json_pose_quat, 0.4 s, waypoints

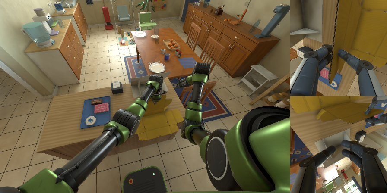R 604 -423 1201, 37 42 -83, -1 89 45, 12, tips 0 -16 146, 12 14 147, -12 14 147. L 609 -213 1092, 40 2 -92, -92 -6 -40, 0, tips 0 5 144, 12 -8 146, -12 -9 146. Base. Head -14 52. Camera 107 -22 1824, 59 -15 -79, -25 -97 0
{"right": {"position": [0.604, -0.423, 1.201], "rotation": [0.185, 0.041, 0.955, 0.230], "gripper": 0.012, "thumb": [0.000, -0.016, 0.146], "index": [0.012, 0.014, 0.147], "middle": [-0.012, 0.014, 0.147]}, "left": {"position": [0.609, -0.213, 1.092], "rotation": [0.146, -0.713, 0.671, -0.141], "gripper": 0.000, "thumb": [0.000, 0.005, 0.144], "index": [0.012, -0.008, 0.146], "middle": [-0.012, -0.009, 0.146]}, "base": [0.000, 0.000, 0.000], "head": [-0.249, 0.912]}

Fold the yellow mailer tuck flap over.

{"right": {"position": [0.604, -0.424, 1.201], "thumb": [0.000, -0.015, 0.146]}, "left": {"position": [0.624, -0.214, 1.091], "rotation": [0.147, -0.713, 0.671, -0.141], "thumb": [0.000, -0.014, 0.134], "index": [0.012, 0.013, 0.135], "middle": [-0.012, 0.015, 0.132]}, "head": [-0.250, 0.914]}
